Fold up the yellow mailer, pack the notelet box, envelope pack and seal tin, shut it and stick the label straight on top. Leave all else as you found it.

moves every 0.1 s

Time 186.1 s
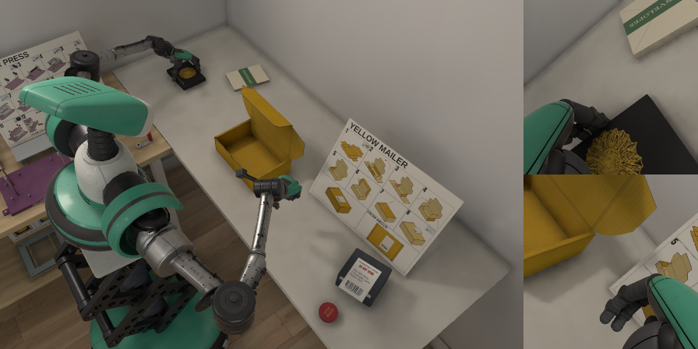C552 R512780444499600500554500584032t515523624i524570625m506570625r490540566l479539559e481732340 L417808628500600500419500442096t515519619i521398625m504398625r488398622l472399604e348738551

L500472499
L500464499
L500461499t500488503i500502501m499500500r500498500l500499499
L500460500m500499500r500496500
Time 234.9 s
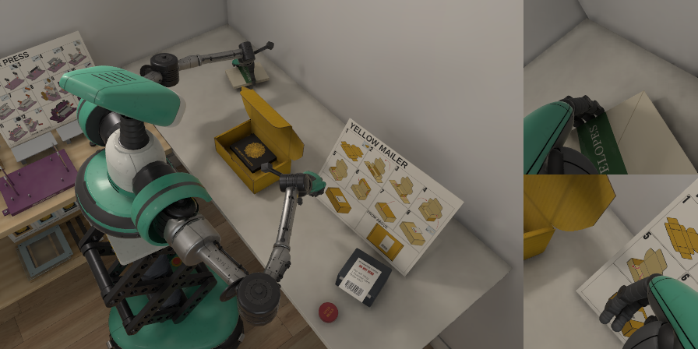C552 R530779447500600500558500582032t514523624i524570626m506570625r490540566l479538559e494732345 L485806623516599502538496408096t510508623i521381616m504380618r488380613l472386595e413745556

L500487500
hold
hold
hold
L491496483e477495510
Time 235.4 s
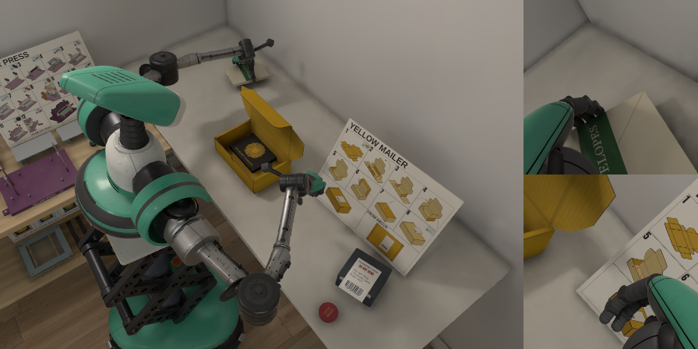C552 R530779447500600500558500582032t514523624i524570626m506570625r490540566l479538559e494732345 L485804623516599502538496407096t510508623i521381616m504380618r488380613l472386595e413744556

L482493466e458493516
L475492458
L476491456499501500500
L477492456
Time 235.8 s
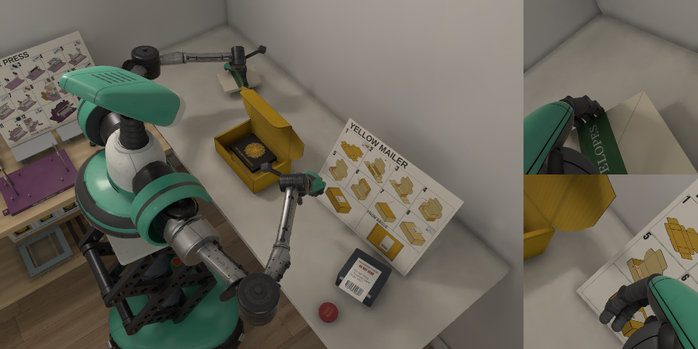C552 R530779447500600500558500582032t514523624i524570626m506570625r490540566l479538559e494733345 L477801609516599503538496407096t510508623i521381616m504380618r488380613l472386595e395741562

L477492456
L477491457
L476490457499501501500
L476488457e476492500
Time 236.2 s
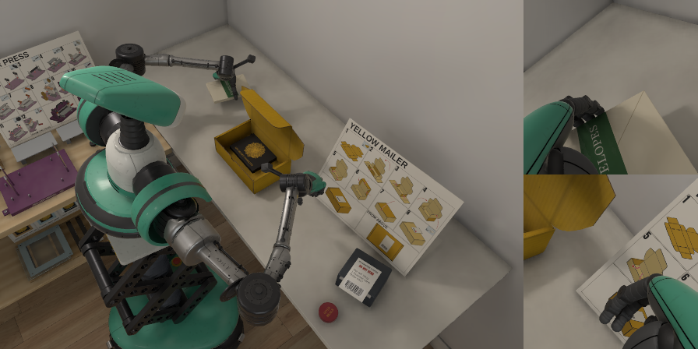C552 R530779447500600500558500582032t514523624i524570626m506570625r490540566l479538559e494733345 L466797589516599502536496407096t510508623i521381616m504380618r488380613l472386595e382740563

L476486458499501500500e478492499
L476484459499502500500e478491499
L476484460499503501500
L481484460499504501500
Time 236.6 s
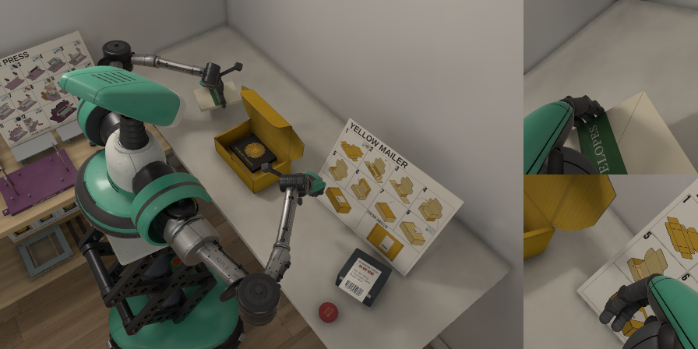C552 R530780447500600500558500582032t514523624i524570626m506570625r490540566l479538559e494733345 L455791571516599502534496406096t510508623i521381616m504380618r488380613l472386595e373736563

L487486460499505501500
L494489460499507501500
L501491460499509501500
L509494459500511500500
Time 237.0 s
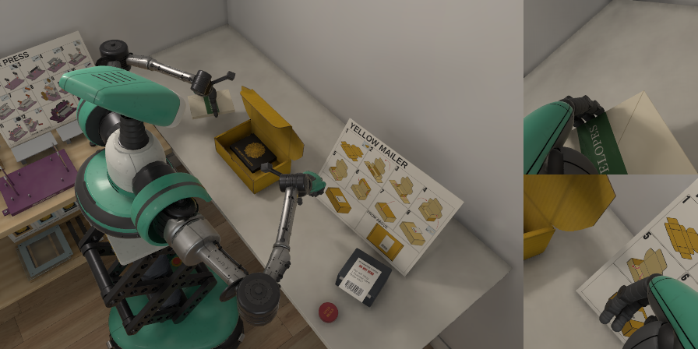C552 R530779447500600500558500582032t514523624i524570626m506570625r490540566l479538559e494732345 L452786554516599500524496403096t510508623i521381616m504380618r488380613l472386595e373736563

L515496459500512500500
L519498460499513500500e530503502
L520498462499514500500
L518498464500515501500
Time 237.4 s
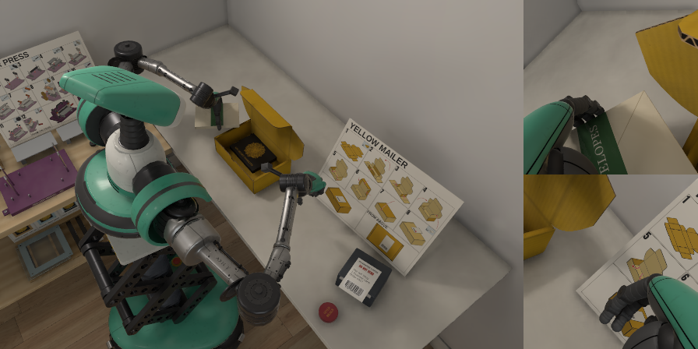C552 R530779447500600500558500582032t514523624i524570626m506570625r490540566l479538559e494732345 L459784537515599497505496400096t510508623i521381616m504380618r488380613l472386595e385738563

L517499467500516500500
L517499470499516500500
L517499473499517500500
L516499475500518500500e516499498
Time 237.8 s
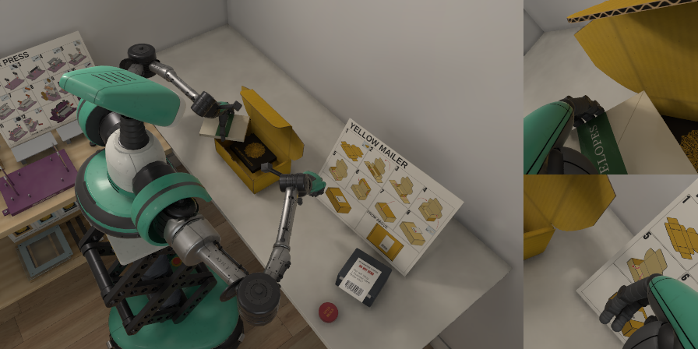C552 R530779447500600500558500582032t514523624i524570626m506570625r490540566l479538559e494732345 L467784523513599493481496402096t510508623i521381616m504380618r488380613l472386595e395740562

L516500476500518500500e515496498
L515500477500518499500e513498497
L515499479500518499500
L515500482500518500500
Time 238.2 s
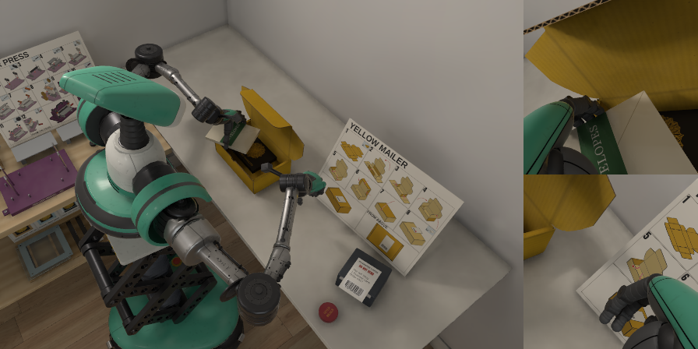C552 R530779447500600500558500582032t514523624i524570626m506570625r490540566l479538559e494732345 L473784513511599490455496411096t510508623i521381616m504380618r488380613l472386595e401739561

L516500485500518500500
L515501488500518500500
L515501491499518499500
L515501494499518499500
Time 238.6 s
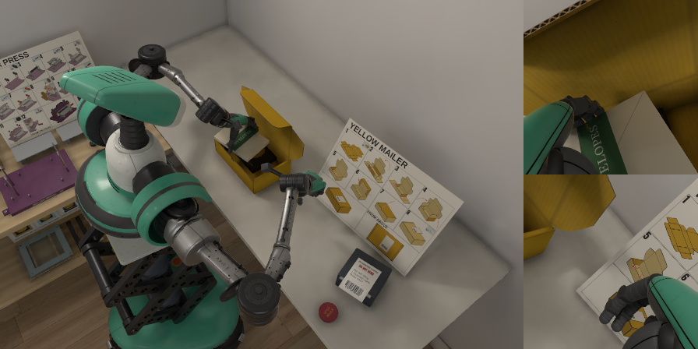C552 R530779447500600500558500582032t514523624i524570626m506570625r490540566l479538559e494732345 L480785507508599487433496426096t510508623i521381616m504380618r488380613l472386595e403739561

L515503497500517499500
L515509501500513500500
L513516504500508500500e498503500
L509523505500504500500e498506500
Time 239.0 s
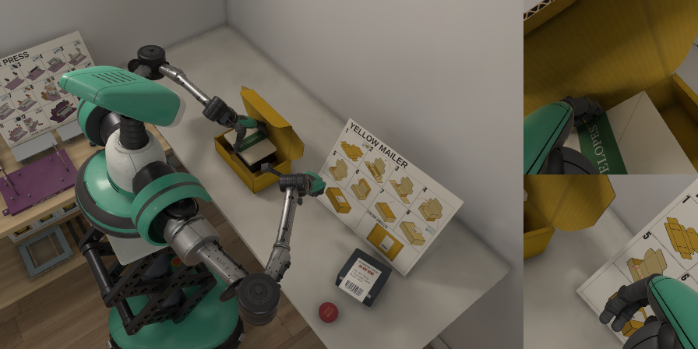C552 R530779447500600500558500582032t514523624i524570626m506570625r490540566l479538559e494732345 L486789507505599486419495441096t510508623i521381616m504380618r488380613l472386595e403740560

L504527503e499509499
L500528501t504495502
L500526500t505495502
L500524500t505495502
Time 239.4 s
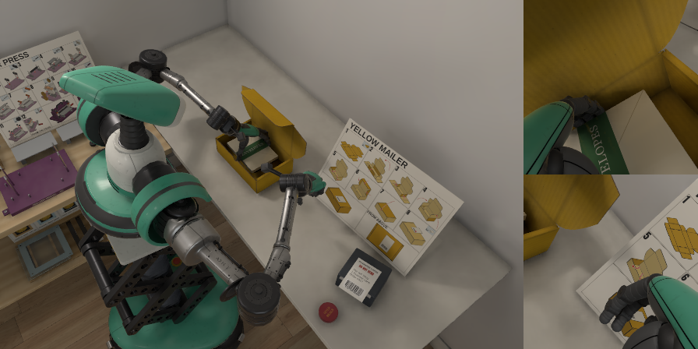C552 R530779447500600500558500582032t514523624i524570626m506570625r490540566l479538559e494732345 L487801508505599486419495442096t513509624i521381616m504380618r488381613l472386595e402745560

L500518500t500495501
L499510501t494494501
Lt490494500
hold
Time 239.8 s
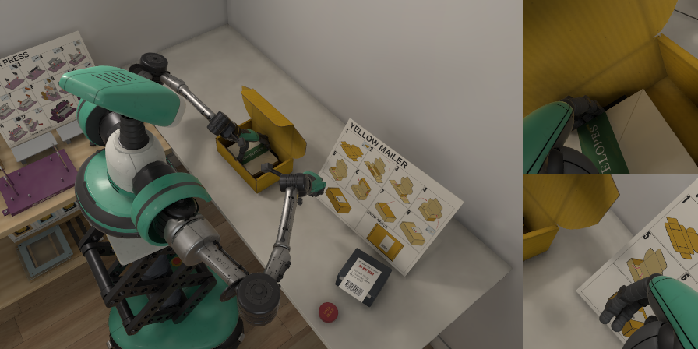C552 R530779447500600500558500582032t514523624i524570626m506570625r490540566l479538559e494732345 L487806508505599486419495442096t511509624i521381616m504380618r488381613l472386595e402747559

L500501500
Lt503496501
L500500501500500499500t502499501i500501500r500501500l500499500
L501500501t501500500i500499500m500499500r500499500
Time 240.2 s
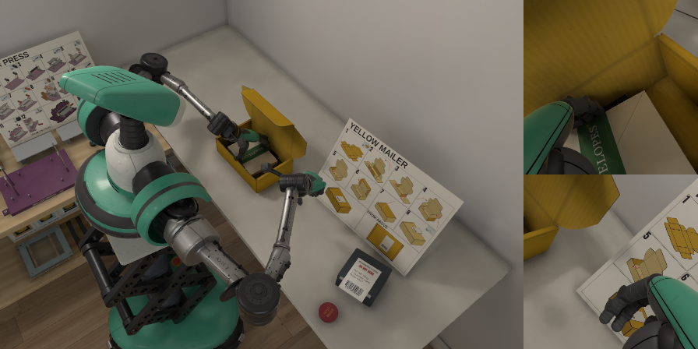C552 R530779447500600500558500582032t514523624i524570626m506570625r490540566l479538559e494732345 L487806508505599485419496442096t509509623i521381616m504381618r488380613l472385595e402747559

L502499501t500501500i500498499m500498499r500498499l500499499
L503499501501500499500t500500499m500498498l501500500
L503499502i500499499l500502502
L502499502i500501501r500501500
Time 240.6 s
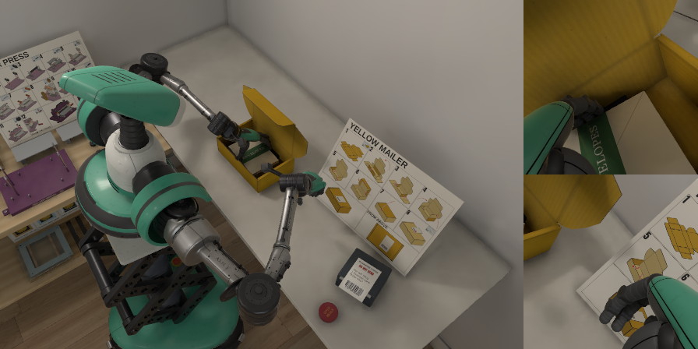C552 R530779447500600500558500582032t514523624i524570626m506570625r490540566l479538559e494732345 L488806508506599486419497442096t509510622i521379615m504380617r488379612l473386595e402747559

Li500503502m500498499r500503502
L501497501501500499500t506511496i500506504m500504503r499504503
L501485501r499504503
L501471500t505505498i500504502m500501500r499503502e501486503
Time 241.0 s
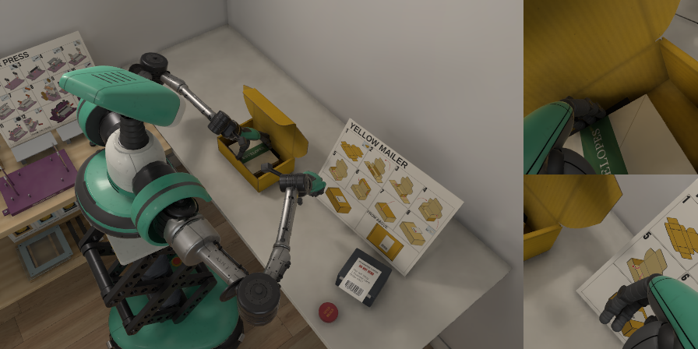C552 R530779447500600500558500582032t514523624i524570626m506570625r490540566l479538559e494732345 L489805509507599487419498442096t512515620i521383618m504382618r488382615l472387596e402747559

L499464499t502504498i500501500m500502501e502482503
L496461497t503505498e500483503
L490461493t500503499e499485503
L487463489e499486503
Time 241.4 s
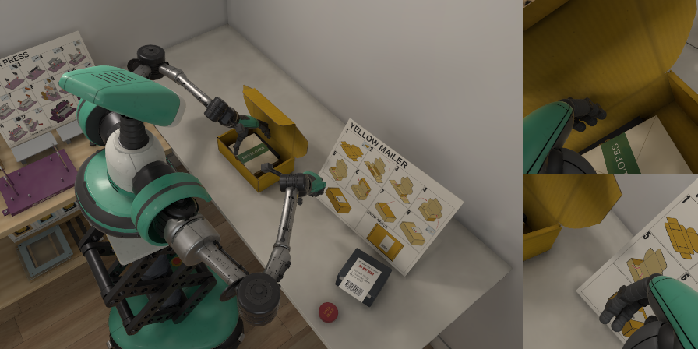C552 R530779447500600500558500582032t514523624i524570626m506570625r490540566l479538559e494732345 L487787508507599487419498442096t516522618i521385619m504384620r487384616l472387596e402739561

L490477492e500491501
L496491497
L499499499
hold
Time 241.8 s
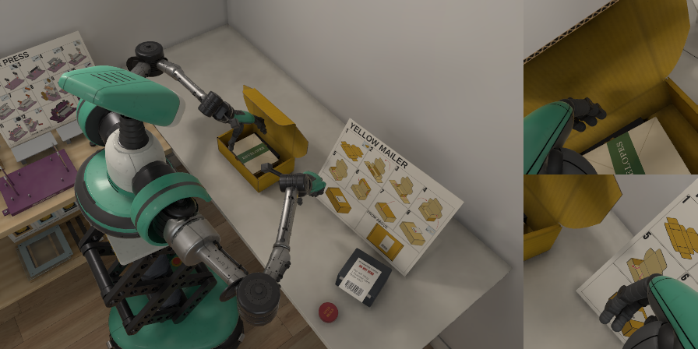C552 R530779447500600500558500582032t514523624i524570626m506570625r490540566l479538559e494732345 L484781506507599487419498442096t515521618i521385619m504385620r487384616l472387596e402737561

hold
B498497500
B494491499
B489484498
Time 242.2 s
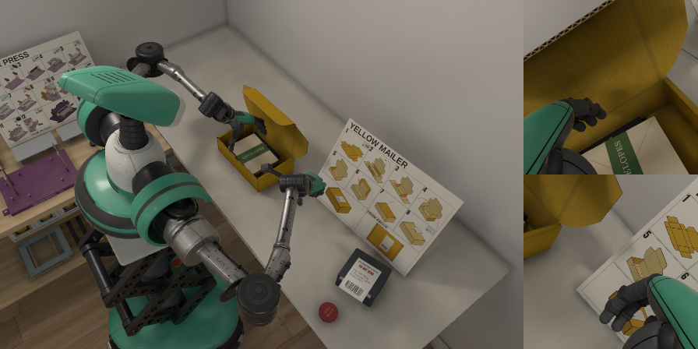C552 R530780446500600500558500582032t514523624i524570626m506570625r490540566l479538559e494732342 L484781504507599487419498442096t515521618i521385619m504385620r487384616l472387596e402737559

L500498497500500500500 B485478497
B481472496
B478467495
B475463495
